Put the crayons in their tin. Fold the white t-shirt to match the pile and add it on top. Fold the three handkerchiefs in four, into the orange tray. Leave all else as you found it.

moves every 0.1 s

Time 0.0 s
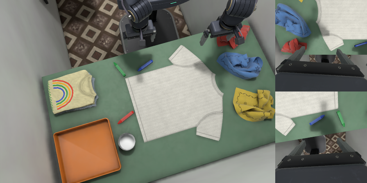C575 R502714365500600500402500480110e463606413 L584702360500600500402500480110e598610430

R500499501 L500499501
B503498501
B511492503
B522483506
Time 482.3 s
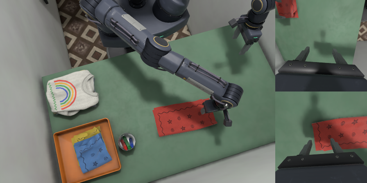C575 R585737289501600492402499480064e516671333 L612708357503598480488521597080e586603427

R499505500
R499508500
R499510500
R499510499
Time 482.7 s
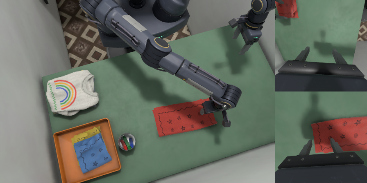C575 R585741289501600492402499480064e517674333 L612708357503598480488521597080e586603427

R499511500
R499511500
R499511500
R500509500
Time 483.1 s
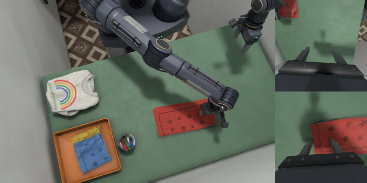C575 R585746288501600492402499480064e518678334 L612708357503598480488521597080e586603427

R499505500
R498503501
hold
hold
R499502500500500500497
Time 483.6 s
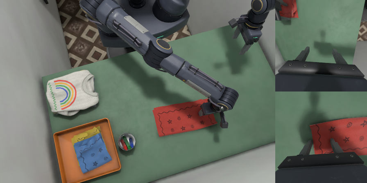C575 R585747288501600492402499480063e519679335 L612708357503598480488521597080e586603427

hold
R498501501
R498501501500500500497
hold
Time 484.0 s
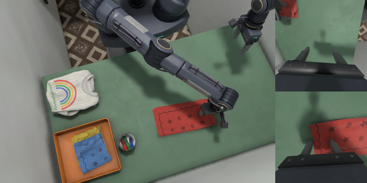C575 R585747288500600492402499480058e520680336 L612708357503598480488521597080e586603427

R499501501500500499497
hold
R499501501500500499497
hold
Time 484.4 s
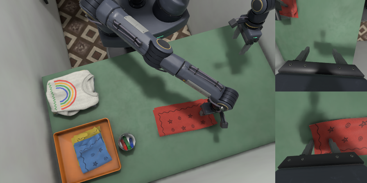C575 R585747288501600492402499480052e519679335 L612708357503598480488521597080e586603427

R499501501500500500497
hold
R500501501500500499497
hold
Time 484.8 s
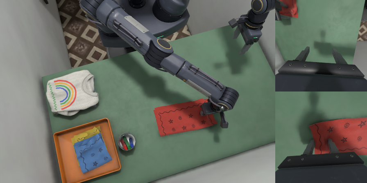C575 R585747288500600492402499480047e519680335 L612708357503598480488521597080e586603427

R499501500500500499497
hold
R499501501500500500497
hold
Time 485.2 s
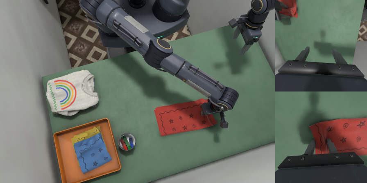C575 R585747288500600492402499480042e520680336 L612708357503598480488521597080e586603427

R499501501500500499497
hold
R499501501501500499497
R499502501
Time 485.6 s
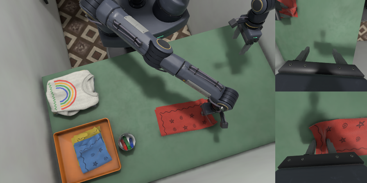C575 R585747288501600492402499480036e519680335 L612708357503598480488521597080e586603427

R499502501500500500497
hold
R499502501500500500497
hold
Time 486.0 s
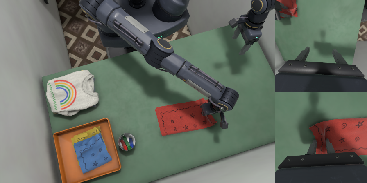C575 R585747288500600492402499480031e520681336 L612708357503598480488521597080e586603427

R499501501500500499497
hold
R499502501500500499497
hold
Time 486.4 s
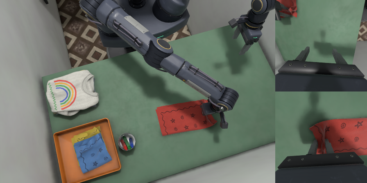C575 R585747288501600492402499480026e519680335 L612708357503598480488521597080e586603427

R499502501500500500497
hold
R499502501500500500497
hold
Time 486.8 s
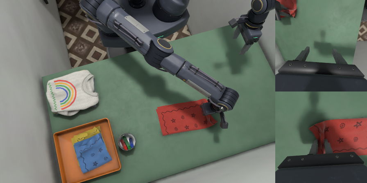C575 R585747288500600492402499480021e520680336 L612708357503598480488521597080e586603427

R499502501500499499497
hold
R499502501500500500497
hold
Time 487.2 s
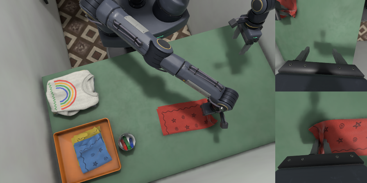C575 R585747288501600492402499480015e520680336 L612708357503598480488521597080e586603427

R499502501500500500497
hold
R499502501500500499497
hold
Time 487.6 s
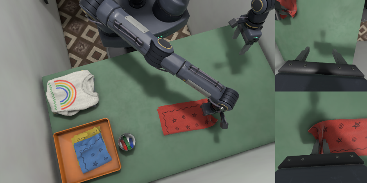C575 R585747288500600492402499480011e520680336 L612708357503598480488521597080e586603427

R499502501500500500497
hold
R500502502500500499497
hold
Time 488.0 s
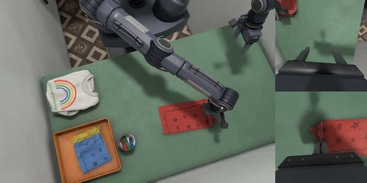C575 R585747288501600492402499480003e520680336 L612708357503598480488521597080e586603427

R498502501
hold
hold
R497502501500500500507
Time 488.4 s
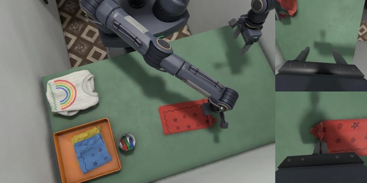C575 R585747288501600492402500480003e519680335 L612708357503598480488521597080e586603427

hold
hold
R497502501
R496502500
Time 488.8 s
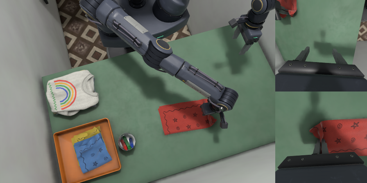C575 R585747288501600493402500480004e518679334 L612708357503598480488521597080e586603427

hold
hold
R497502501
R496502501
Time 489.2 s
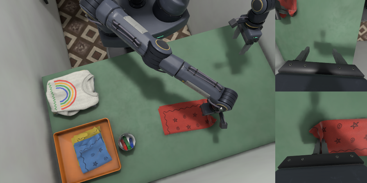C575 R584747288501600493402500480004e518678334 L612708357503598480488521597080e586603427

hold
R496502500
hold
R496502500
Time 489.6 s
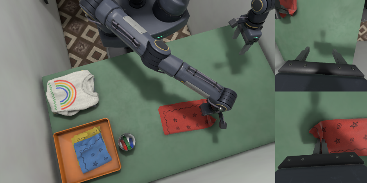C575 R584747288501600493402500480004e517677333 L612708357503598480488521597080e586603427

hold
R496502500
hold
R496502501
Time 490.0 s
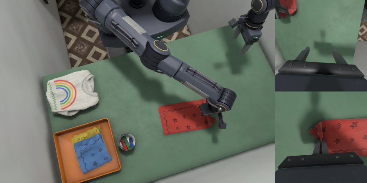C575 R583747287501600493402500480004e516677332 L612708357503598480488521597080e586603427

hold
R497502500
R497502500
hold
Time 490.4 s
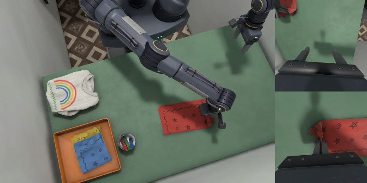C575 R583747287501600493402500480004e515676332 L612708357503598480488521597080e586603427

R496502500
hold
hold
R497502501
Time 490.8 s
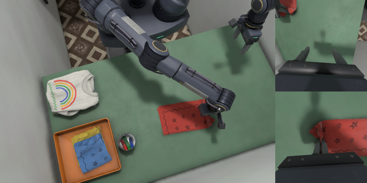C575 R582747287501600493402500480004e515676331 L612708357503598480488521597080e586603427

R496502500e497503497
R496502500e498504497
Re498502499
R497502501
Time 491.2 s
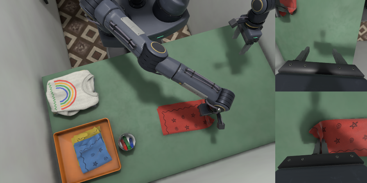C575 R582747287501600492402500480004e514676330 L612708357503598480488521597080e586603427

R496502501
hold
R496502500
hold
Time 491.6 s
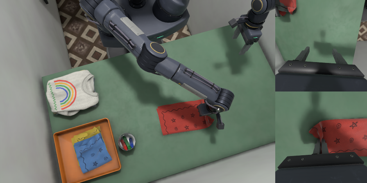C575 R581747287501600493402500480004e513675329 L612708357503598480488521597080e586603427

hold
R497502501
R496502501
R496502500
hold
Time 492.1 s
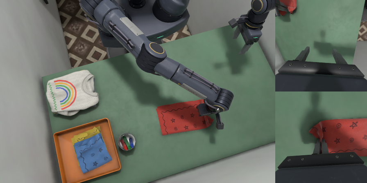C575 R581747287501600493402500480004e512674329 L612708357503598480488521597080e586603427

R496502500
hold
R496502500
hold
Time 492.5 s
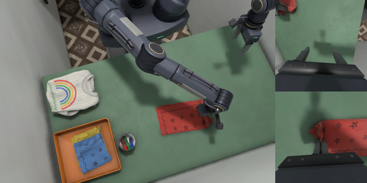C575 R580747287501600493402500480004e512674328 L612708357503598480488521597080e586603427

R496502500
hold
hold
R497502500
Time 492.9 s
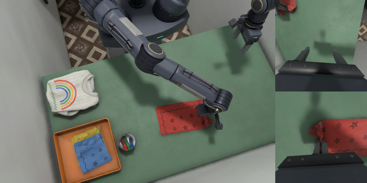C575 R580747287501600493402500480004e511674328 L612708357503598480488521597080e586603427

R496502500
hold
hold
R497502501
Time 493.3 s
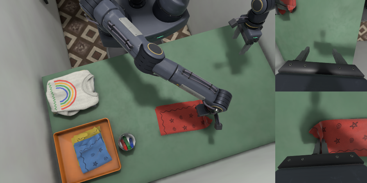C575 R579747287501600493402500480004e511673328 L612708357503598480488521597080e586603427

hold
R496502500
hold
hold
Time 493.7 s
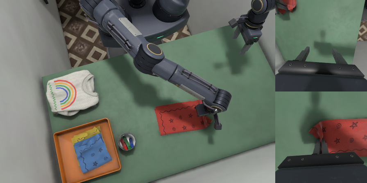C575 R579747287501600493402500480004e510673327 L612708357503598480488521597080e586603427

R497502501
hold
R497502500
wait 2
R497500501500500500504
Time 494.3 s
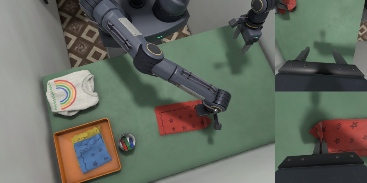C575 R578747287501600493402500480004e510673327 L612708357503598480488521597080e586603427

R497497501
R497492500
R497487500
R497484501
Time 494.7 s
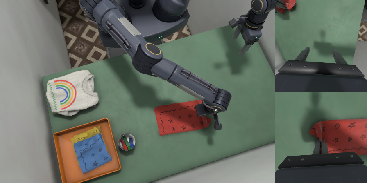C575 R578745286501600493402500480003e508670326 L612708357503598480488521597080e586603427

R497483501
R497482501
R497483502
R497484502
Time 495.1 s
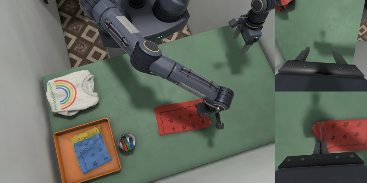C575 R577737287501600493402500480003e507666326 L612708357503598480488521597080e586603427

R497486501
R498490500
R498494501
hold
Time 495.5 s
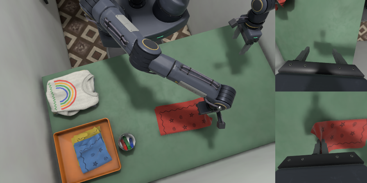C575 R576733287501600493402500480003e506663326 L612708357503598480488521597080e586603427

hold
R499499500
hold
hold
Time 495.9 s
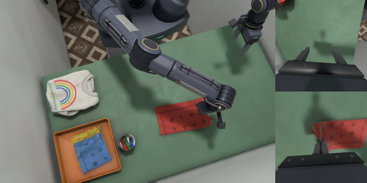C575 R576733287501600493402500480003e506663326 L612708357503598480488521597080e586603427

hold
R497495502
R494490503
R490483504e489490494
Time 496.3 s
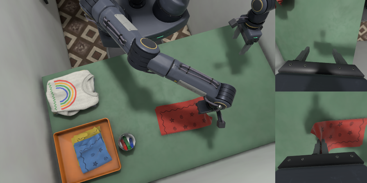C575 R575730287501600493402500480003e505661326 L612708357503598480488521597080e586603427

R487478505501499500500
R485473506
R483469507501499500500
R483468508502499500500
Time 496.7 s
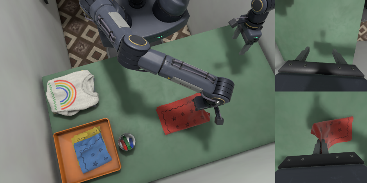C575 R569720289502600493402500478003e496652324 L612708357502598480488521597080e586603427

R483470508502498500500
R482471509502498501500
R481471510502498501500
R481471510501497500500
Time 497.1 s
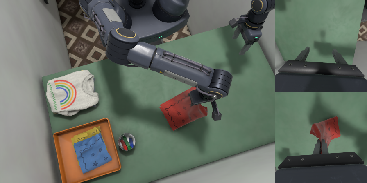C575 R561705293501600496403500475003e488643324 L612708357502598480488521597080e586603427

R480472511501497500500
R480472512502497501500e481485502
R481473512502497501500e482488502
R480472511502497501500
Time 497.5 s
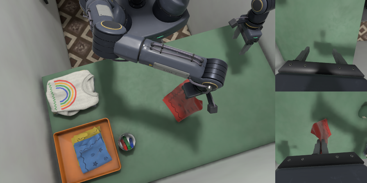C575 R553693298501600498404500471003e479635325 L612708357502598480488521597080e586603427

R479473510502496501500
R478476507501495501500
R477479504500493501500
R476482501500491501500
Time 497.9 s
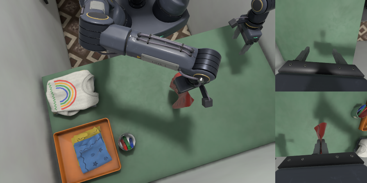C575 R543683300499600499408499462003e471629328 L612708357503598480488521597080e586603427

R475486498500489501500
R474488496499488502500
R474489495499487502500
R473488495499487502500e481497502
